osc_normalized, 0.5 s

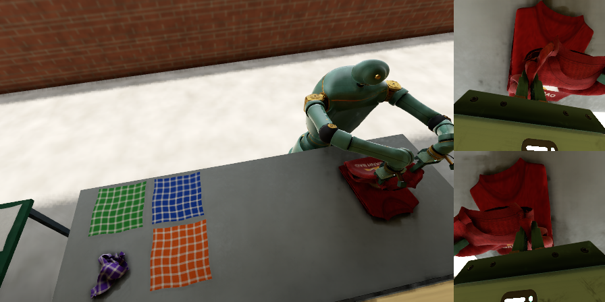R 610 -96 984, 0 16 -99, 3 -99 -16, 9. L 587 96 986, 0 -17 -99, 2 -99 17, 7. Base. Camera 999 -917 1955, -61 10 -78, 21 98 -4

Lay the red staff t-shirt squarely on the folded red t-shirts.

[0.192, 0.009, -0.200, 0.003, -0.036, -0.006, 0.91, 0.208, 0.011, -0.197, 0.005, -0.037, 0.000, 0.88, 0.000, 0.000, 0.000]
